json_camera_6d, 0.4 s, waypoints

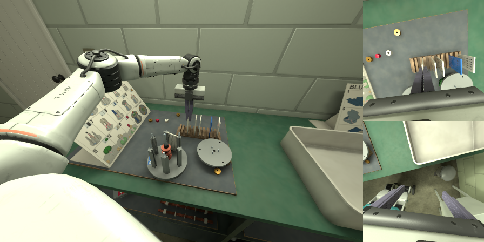R 462 162 118, 0 79 62, 85 33 -42, 128. L 37 -16 623, 0 79 62, 98 12 -16, 3. Head 32 38. Camera 490, 0 -79 -62
{"right": {"position": [0.462, 0.162, 0.118], "rotation": [0.533, -0.520, 0.667, 0.846, 0.329, -0.420], "gripper": 0.128}, "left": {"position": [0.037, -0.016, 0.623], "rotation": [0.198, -0.604, 0.772, 0.980, 0.123, -0.155], "gripper": 0.003}, "head": [0.562, 0.663]}

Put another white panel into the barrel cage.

{"right": {"position": [0.462, 0.162, 0.118], "rotation": [0.535, -0.520, 0.666, 0.845, 0.330, -0.421], "gripper": 0.128}, "left": {"position": [0.034, -0.075, 0.566], "rotation": [0.190, -0.606, 0.773, 0.982, 0.116, -0.150], "gripper": 0.000}, "head": [0.562, 0.663]}
